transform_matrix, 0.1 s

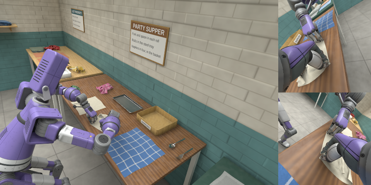R 475 -84 15, 2 0 -100, -18 98 0, 1, tips 15 37 125, 21 54 126, 4 51 126, -13 50 122. L 434 60 15, 1 0 -100, -40 92 0, 0, tips 15 -38 125, 21 -53 126, 4 -50 126, -13 -51 122. Base. Camera -7 -1060 937, 57 68 -46, 79 -61 7
right matrix: -0.984 -0.175 0.016 0.475 -0.175 0.984 0.001 -0.084 -0.016 -0.002 -1.000 0.015; gripper: 0.001; thumb: 0.015 0.037 0.125; index: 0.021 0.054 0.126; middle: 0.004 0.051 0.126; ring: -0.013 0.050 0.122
left matrix: -0.916 -0.401 0.015 0.434 -0.401 0.916 0.003 0.060 -0.015 -0.004 -1.000 0.015; gripper: 0.000; thumb: 0.015 -0.038 0.125; index: 0.021 -0.053 0.126; middle: 0.004 -0.050 0.126; ring: -0.013 -0.051 0.122
base: 0.000 0.000 0.000

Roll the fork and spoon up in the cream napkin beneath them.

right matrix: -0.984 -0.176 0.013 0.475 -0.176 0.984 -0.001 -0.083 -0.013 -0.003 -1.000 0.011; gripper: 0.000; thumb: 0.015 0.043 0.124; index: 0.021 0.047 0.125; middle: 0.004 0.047 0.125; ring: -0.013 0.047 0.122
left matrix: -0.916 -0.402 0.012 0.435 -0.402 0.916 0.010 0.060 -0.015 0.004 -1.000 0.011; thumb: 0.015 -0.044 0.124; index: 0.021 -0.056 0.126; middle: 0.004 -0.047 0.126; ring: -0.013 -0.048 0.122
